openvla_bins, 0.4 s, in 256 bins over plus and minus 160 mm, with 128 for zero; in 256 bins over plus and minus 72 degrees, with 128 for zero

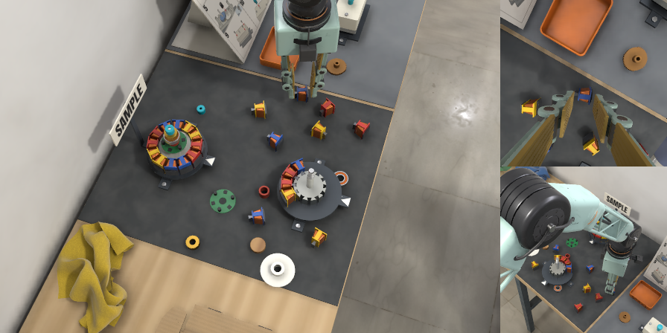R 118 -180 1285, 5 45 89, 100 -6 -3, 37. Camera 1131, -5 -45 -89

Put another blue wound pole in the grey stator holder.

129 130 133 128 128 128 53
